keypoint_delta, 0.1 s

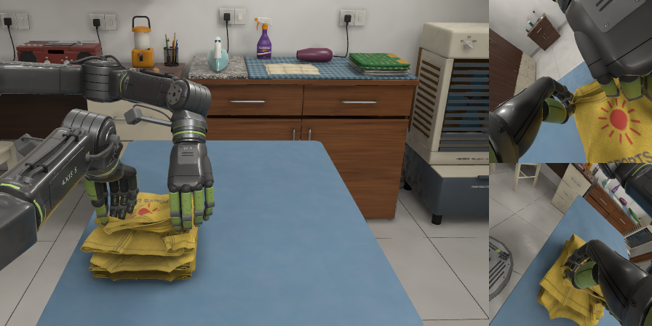R -243 427 792, -1 100 2, -3 -2 100, 1, tips 17 42 122, 21 59 125, 5 58 125, -12 53 122, -27 55 110. L -105 429 787, 0 100 0, -8 0 100, 0, tips 16 -48 121, 22 -60 126, 4 -58 125, -12 -53 122, -28 -55 109. Base. Camera 517, 1 37 93, 100 -2 0

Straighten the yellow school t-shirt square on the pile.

R500500497500500505501500496t502525487i499483493m500493496r500499500l500500500 L500499497t503479489i498519492m500508496r500500500l500500500 B500500500
